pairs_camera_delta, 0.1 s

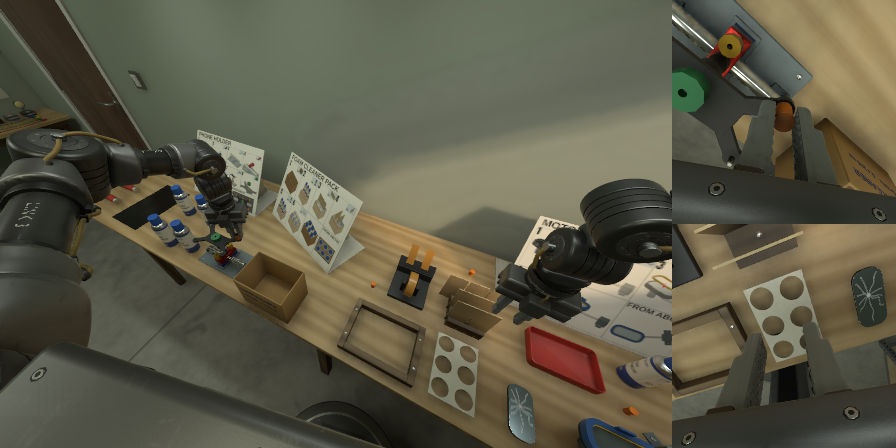R 372 193 491, 0 70 71, 83 40 -39, 31. L -339 35 774, 0 70 71, 100 -4 4, 15. Base. Camera 726, 0 -70 -71

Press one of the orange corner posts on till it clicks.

R: position x=+0 y=+0 z=+0 | L: position x=+0 y=+0 z=-1 rotation rx=+0.1 ry=-0.1 rz=+0.1 grip=-15 | base forward=+0 left=+0 turn_left=+0.0
